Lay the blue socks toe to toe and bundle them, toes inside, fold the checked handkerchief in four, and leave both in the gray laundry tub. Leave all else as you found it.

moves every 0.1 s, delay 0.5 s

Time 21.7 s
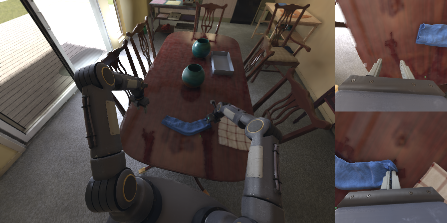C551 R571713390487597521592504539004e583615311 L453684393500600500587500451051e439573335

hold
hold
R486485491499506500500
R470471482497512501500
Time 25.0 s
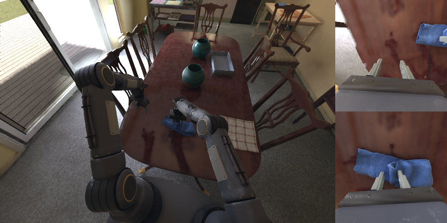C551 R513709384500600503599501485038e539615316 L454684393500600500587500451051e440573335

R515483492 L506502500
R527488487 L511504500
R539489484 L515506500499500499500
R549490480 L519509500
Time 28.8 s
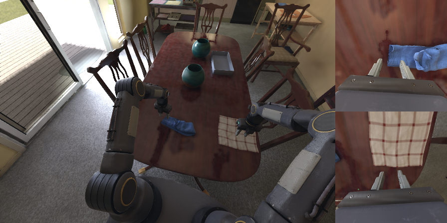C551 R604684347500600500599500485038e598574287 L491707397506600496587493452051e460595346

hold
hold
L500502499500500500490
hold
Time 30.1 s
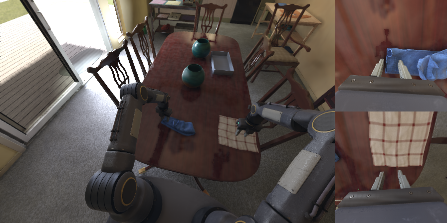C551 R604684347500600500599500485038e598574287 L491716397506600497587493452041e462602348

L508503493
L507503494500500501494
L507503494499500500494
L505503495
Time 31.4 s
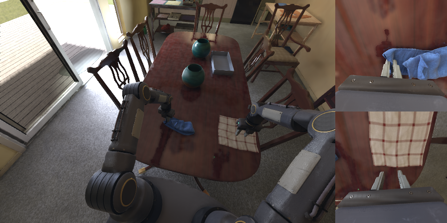C551 R604684347500600500599500485038e598574287 L496715395506600497587493452007e465601348

L504482496
hold
hold
hold
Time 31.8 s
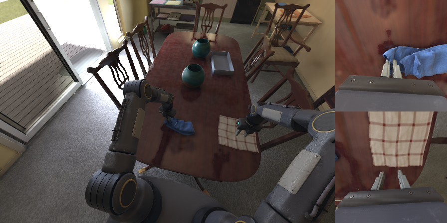C551 R604684347500600500599500485038e598574287 L498710393503600499588497452007e467597346

hold
hold
hold
hold
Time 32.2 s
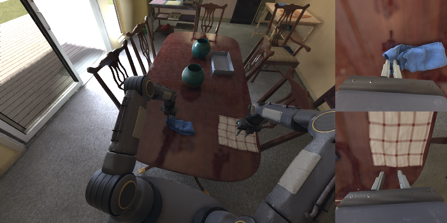C551 R604683347500600500599500485038e598574287 L499705392500600500588500452007e470591344

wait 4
L510487493500498500500
L521475485500495500500
L532467477501492500500
L537469473500490500500
L538482477500490500500
L537497482500490500500
L536508487500490500500
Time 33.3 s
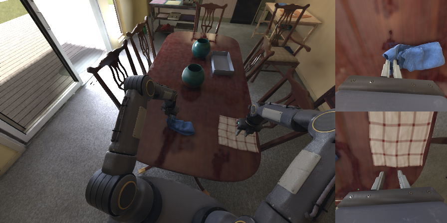C551 R604684347500600500599500485038e598574287 L502702390500600500589500453007e470590343

L533511491500492500500
L529512492
L526513492500499500500
L521514493
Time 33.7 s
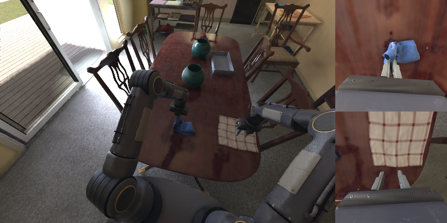C551 R604683347500600500599500485038e598574287 L516692382500600500594500466007e479580337

L516514495
L509515497
L503516499500500499532
L499514500
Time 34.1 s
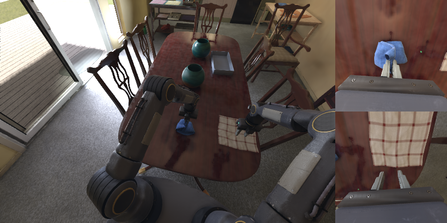C551 R604684347500600500599500485038e598574287 L530697378500600500597500474007e489584335

L499509499
L499504499
hold
hold
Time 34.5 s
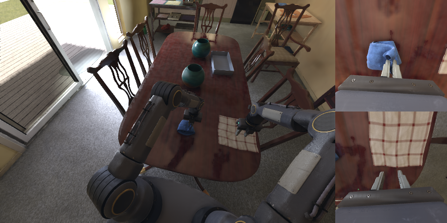C551 R604684347500600500599500485038e598574287 L536703376500600500597500474007e495590335

hold
hold
L501498499
L506497498
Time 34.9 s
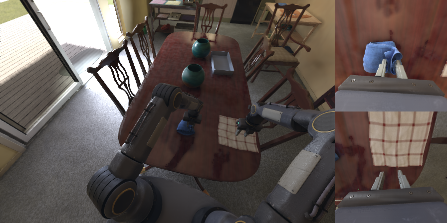C551 R604684347500600500599500485038e598574287 L536707376500600500597500474033e496594336

L511495496
L511493496
L508489496
L504477498
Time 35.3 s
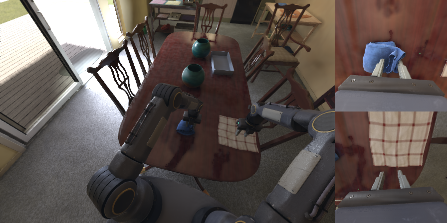C551 R604684347500600500599500485038e598574287 L536707376500600500597500474039e496594336

R499499499500500500507 L501467499500500500507
L499466499e492481497
R500499499500499500500 L501472498500501500500
R505502498500493500500 L509485494500509499500
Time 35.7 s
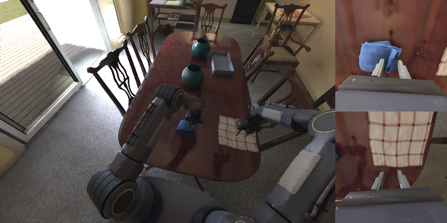C551 R604684347500600500599500485038e598574287 L540705375500600500597500474039e497593335

R511506496500485500500 L519496488500520498500
R520511492500474500500 L531503480500532496500
R527515490501465500500 L540504476501540495500
R533518488501458499500 L544505474502543494500
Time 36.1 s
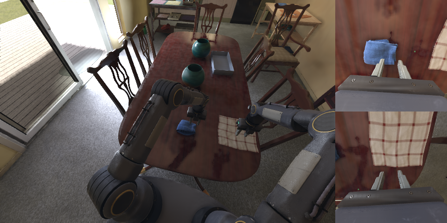C551 R604684347500600500599500485039e598574287 L541693375500600500597500474039e496587333

R535519488501454499500 L543506475503543494500
R536520487501451499500 L543509474504543494500
R537521487501450499500 L544512474504544494500
R534519488501454499500 L544515474505544494500
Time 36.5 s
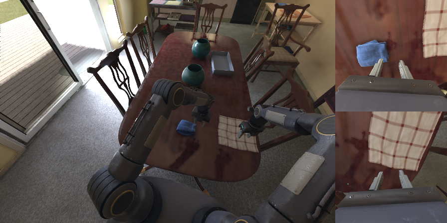C551 R610687345500600500599500512045e602576286 L550692369504600499583496444046e497586332

R529516490500461499500 L541516476506541494500
R521511492500470499500 L534514479505534494500
R513507495501481499500 L522510486504524496500
R506502497501490499500 L511505493502513498500
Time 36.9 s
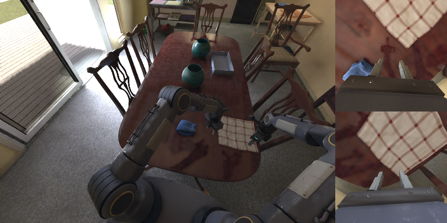C551 R625695340500600502572499570045e612585281 L568695359512599499535495407046e502592331

hold
hold
hold
hold
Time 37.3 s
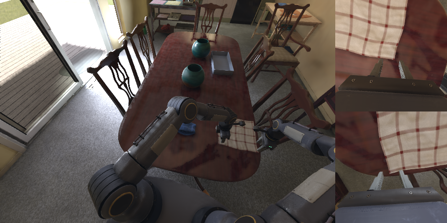C551 R636702337500600502529498596045e619594276 L584701351518598498483501401046e509602329

hold
R498499500 L498498499
hold
L498499500
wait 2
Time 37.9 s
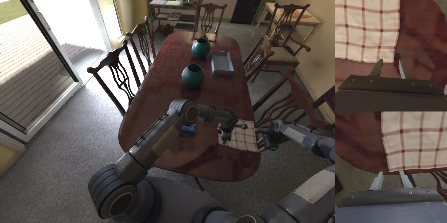C551 R637702337500600502524498597045e621595275 L586702349519598498476502403046e511605328

R499504499 L499505499
R499512499 L499512499
R499521499 L499521499
R499526500 L499526500
R499526500 L498527500
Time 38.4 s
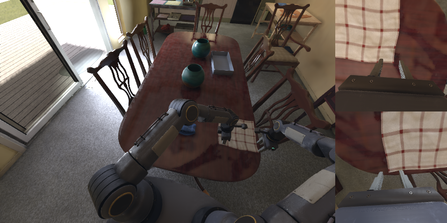C551 R637702337500600502524498597045e620595275 L586702350519598498476502403046e511605328

R499522499500500500491 L498521500500500499491
R499513499 L499512499
R499505500500500499485 L499504499501500500485
L499502500
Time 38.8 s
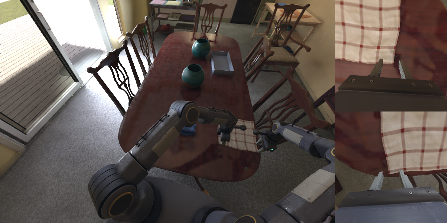C551 R637707337500600502524498597045e621598276 L586707350519598497476502403046e512608328

R499501502500500500476 L499501501500500500476
R500501503 L500501504
R500501504500500500490 L500501504499500500490
R500501507 L500501507
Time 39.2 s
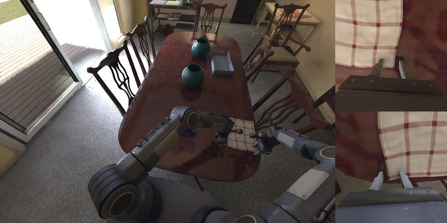C551 R637716337500600502524498597045e621605278 L586716350519598497476502403046e513615328

R500501507500500500495 L500502507500500500494
R500501507500500500495 L500502507500500500494
R500501506500500500495 L500502505
L500502503
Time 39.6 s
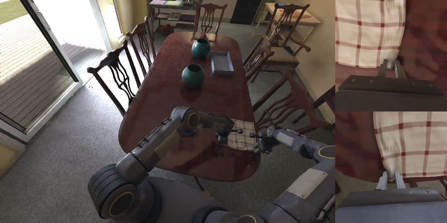C551 R637716338501600502524498597021e621606279 L586716351519598498476503403021e513616328

R499501502 L499502501
hold
L499501500
R499498501 L499499500501500501500
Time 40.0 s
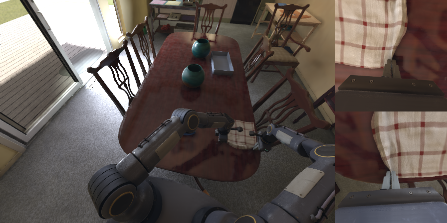C551 R638716341501600503524497597003e620607281 L587716354519598498476503403003e514618328

R499494501499500500500 L499494500502500502500
R499482503 L499482502503500504500
R499470503499500500500e500487497 L500471503505499506500
R499467503499500501500 L500469503506499506500
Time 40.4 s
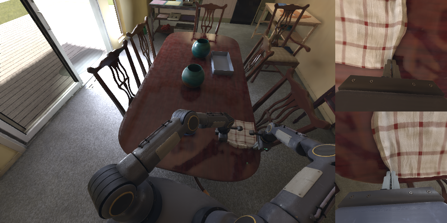C551 R638716342501600503524497597002e620608282 L587716355519598498476502403003e514620327

R500475502 L500476502505500505500
R500485502499500500500 L499486502
hold
L498499499500500501500
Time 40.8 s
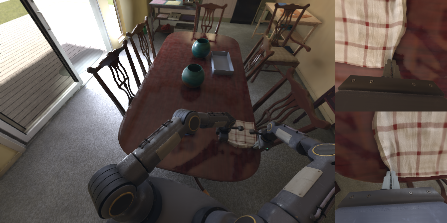C551 R638714342501600502524498597002e619607281 L587713355516599500476504403002e514617326

hold
hold
hold
hold
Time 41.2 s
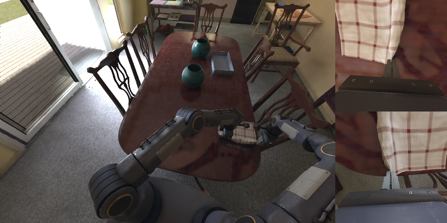C551 R638703344500600500524500597002e619601280 L587703357509599506476508403002e517611323

hold
hold
hold
hold
hold
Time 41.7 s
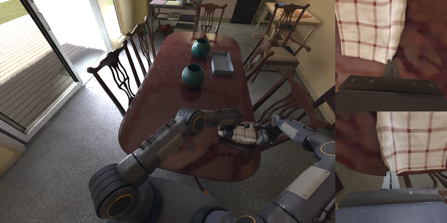C551 R638703343500600500524500597002e619601280 L587703356508599506476508403002e518612322

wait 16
R499487501 L499487500
R500473502 L500473502
R500454503 L500455503
R499445503 L499445503499500501500
R497442502 L497442502
R493445501 L493445501498500502500
R482447501 L481448500497500504500
R470449501 L470450501497500505500
R460457500 L460457501497500505500e471465509
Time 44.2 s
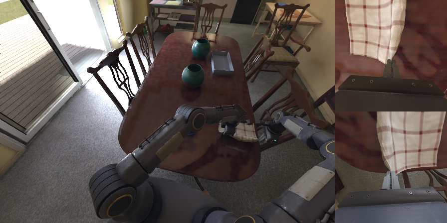C551 R639694344500600500524500597002e618596279 L588694357508599506476508403002e516606322

R455467500 L456467501497501504500
R451477501500501501500 L450477503
R448484501e487485500 L448484502
R459493493e492489496 L458493494
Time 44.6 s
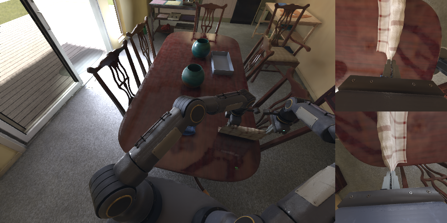C551 R636671345500600500524500597002e614582275 L585671358505600504476505403002e513594322

R473502484 L473502484
R486512475 L486513475
R491521471 L491521471
R493527469 L493526469
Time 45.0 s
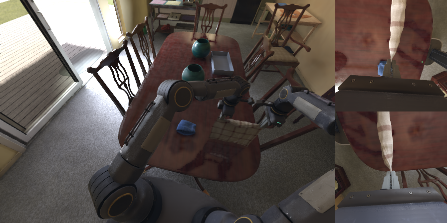C551 R618657346500600500525500597002e608570273 L568657359500600500475500403002e499578326

R493528469 L493527469
R492529468 L491530468
R490532466 L490533466
R489535463 L489535464
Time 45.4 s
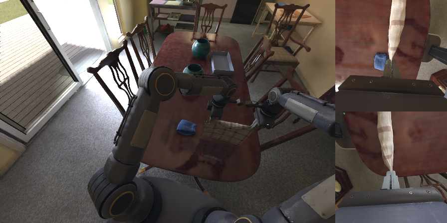C551 R606657341500600500525500597002e606565269 L556657354500600500475500403002e488569325

R490535464 L490535463
R490534465 L490534464
R491531468 L491531468
R492523476 L492524477
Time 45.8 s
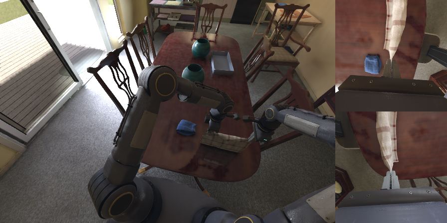C551 R604669328500600500525500597002e607564265 L553669342500600500475500403002e489567324

R495515484 L494516485
R497507492 L497507492
hold
hold
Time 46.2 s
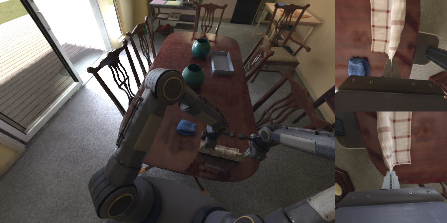C551 R600683314500600500525500597002e609565264 L549684327500600500475500403002e495568322

hold
hold
hold
hold
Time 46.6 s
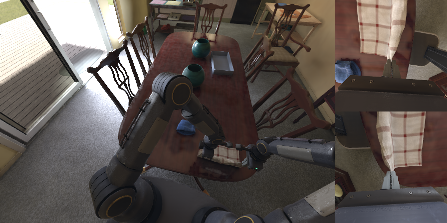C551 R598691307499600500525500597002e609566265 L547691320500600500475500403002e499570320

R501502508498501500500 L501502508498500500500
R504505516495501501500 L504505517495500501500
R506510525492500502500 L506510525492501502500
R507512527490500502500e510533524 L507512528490501503500
R506513524488500503500e507536527 L506514524488500503500
R505514518486500503500e503536528 L504514519486500503500
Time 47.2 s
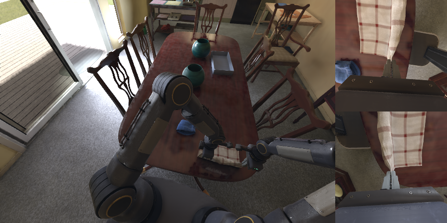C551 R598691307500600500525500597002e609566266 L547691320500600500475500403002e499570320

R503515515485500504500 L503516515485500504500
R502516514485500504500 L503516514485500504500
R503517515486500503500 L503518514486500504500
R503518515487500503500 L503518515488500504500
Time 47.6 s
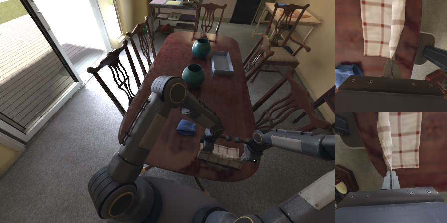C551 R600695315497599490526510596002e612575273 L550695329497599490474489404002e497580329

R504517515490500502500 L503517515490500503500
R503516514492500502500 L503515514492499500500
R503514514495500501500 L503515514493498495500
R503513513497500500500 L503513514495498491500
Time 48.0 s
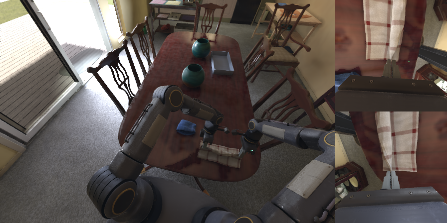C551 R602701323491595470525531592002e613590284 L552701336491595469475468408002e497598336

R502510512498500500500 L502511512496497490500
R502507509499500500518 L502507509496497490518
R501503504
R500500501500500500500
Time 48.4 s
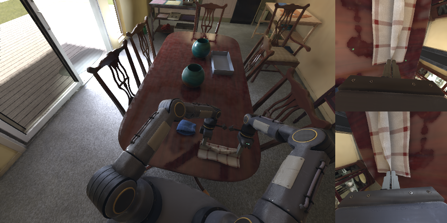C551 R604709329488589455523546586002e608607294 L553708342488588455477453415002e501616337

hold
hold
hold
hold
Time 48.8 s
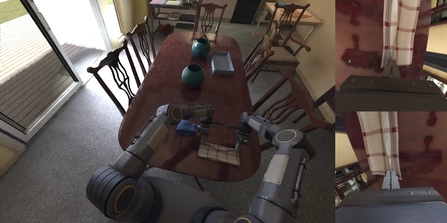C551 R605713334487587452523550584002e604616299 L555713347501586448474450417002e497624339

hold
R499499499 L499500500
R499498499 L499499500
R499496500 L499498500
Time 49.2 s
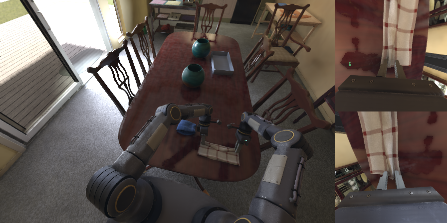C551 R606713334487587452523550584020e604617299 L555713348503585448473450417020e497625339

R500493502 L498494501
R500490505 L498490505
R501485509 L498485509500500499500
R502480511 L498481512
R502477509 L498477511501500500500
R502474507503500499500 L499475507503500500500
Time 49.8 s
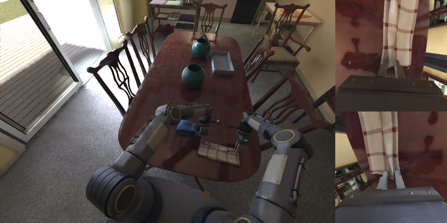C551 R606713334487587452523550584020e604616299 L555713348503585448474450417020e497625339

R501471503510500497500 L499473502511500501500
R500470500517500495528 L498471501518500501540
R498479497517502495500 L495474501518500501540
R498491496513506495500 L490480505515500501540
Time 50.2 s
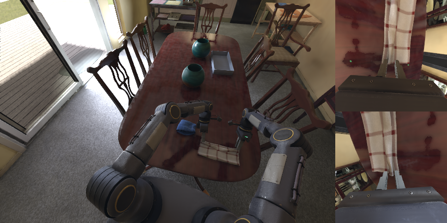C551 R606707338487587452522550584020e603615300 L554708352503585448473450417020e496623339

R498500495510515494500 L479484513512500501540
R498503492509524493500 L466484522511500500540
R497506488507533493500e504484487 L453485530510500500540e465475505
R496507486506540492500e501484489 L444485536510500501540
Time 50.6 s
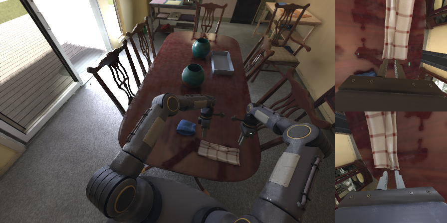C551 R607696340490593463524538589020e606600294 L554697354502592460474462411020e493607340

R496508484506545493500e498484492 L438487540509500501540
R496509483505548494500 L435488542508500501540
R497509483504548496500 L434490542507500500540
R497508485504546497500 L439491540506500500533
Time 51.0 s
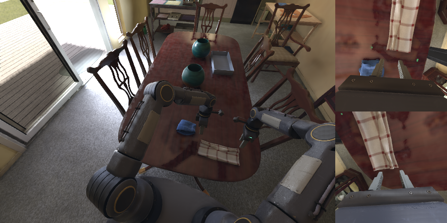C551 R607695338494598480544520588048e609589287 L547690359501598478474479406048e486592339

R497507486503542498500 L444492536505500501500
R497506487503536499500 L451493532504500501500
R498505490502526499500 L465495523503500500500
R499503493501518500500 L476497515502500500500
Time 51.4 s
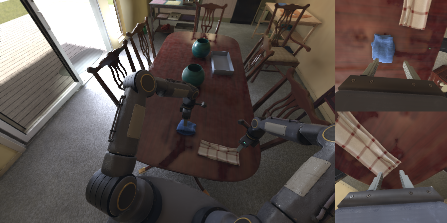C551 R606699332495600492588508547048e608582284 L523684375500600491474492404078e469583341

R499501497500509500500 L489498506
R500500498 L496499502
L500499499
hold
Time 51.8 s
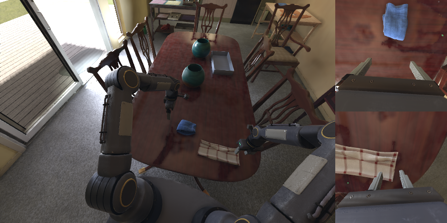C551 R605702326496600500599504490048e605577284 L500681390500600498474498403110e456580341

hold
hold
L501499499
hold
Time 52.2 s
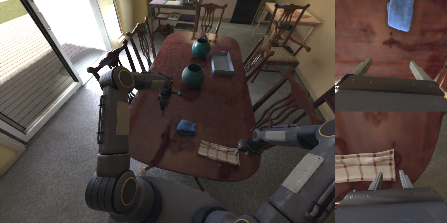C551 R605703324496600501596504474048e604576284 L494681394500600500474500403110e453581341

hold
R500500499 L500500499
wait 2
R499499499 L509501489501500500460
R498499499 L520503478501500500460
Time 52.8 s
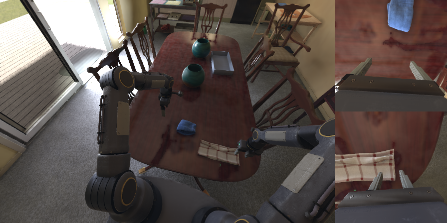C551 R605703324496600501597504474048e604577284 L494681394500600500474500403110e453581341

R496499498 L536505463500500500460
R495500498500500499500 L546508453
R493501498 L552511446
R492501498500500499500 L554513443500500500460
R492501497500500499500 L551514447500500500460
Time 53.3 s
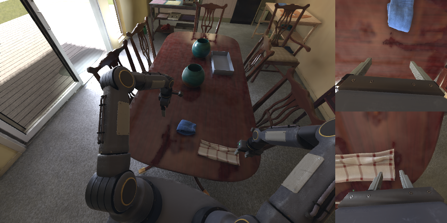C551 R605703324496600501597504474048e604577284 L495681393500600500474500403110e454580341

R491501498500500498500 L550518448500500500460e542507494
R491501498 L548523450500500500460e544512493
R491501498499500499500 L550527448500500499460
R492502498 L546529452
